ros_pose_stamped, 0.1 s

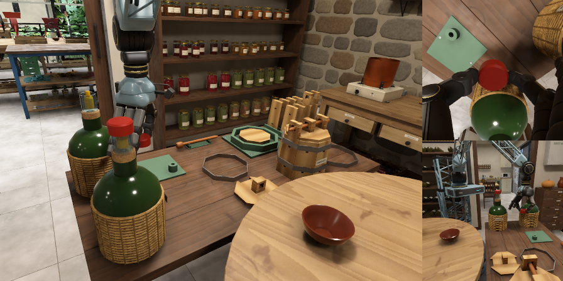R 717 152 187, 1 0 -100, -100 -4 -1, 41, tips 0 -32 175, 30 103 173, 0 32 177, -30 103 173. Base. Camera 129 -244 517, 86 27 -44, 32 -95 5
pose: {position: {x: 0.7170, y: 0.1516, z: 0.1871}, orientation: {x: -0.722, y: 0.691, z: -0.005, w: 0.002}}
gripper: {position: 0.0408}
thumb: {thumb_x: 0.0000, thumb_y: -0.0325, thumb_z: 0.1747}
index: {index_x: 0.0303, index_y: 0.1028, index_z: 0.1730}
middle: {middle_x: 0.0000, middle_y: 0.0316, middle_z: 0.1772}
ring: {ring_x: -0.0303, ring_y: 0.1032, ring_z: 0.1733}
base: {forward: 0.0000, left: 0.0000, turn_left: 0.000}

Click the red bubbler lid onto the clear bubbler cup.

pose: {position: {x: 0.6970, y: 0.1677, z: 0.2346}, orientation: {x: -0.722, y: 0.691, z: -0.002, w: -0.001}}
gripper: {position: 0.0260}
thumb: {thumb_x: 0.0000, thumb_y: 0.0037, thumb_z: 0.1592}
index: {index_x: 0.0303, index_y: 0.0995, index_z: 0.1744}
middle: {middle_x: 0.0000, middle_y: -0.0237, middle_z: 0.1481}
ring: {ring_x: -0.0303, ring_y: 0.1085, ring_z: 0.1695}
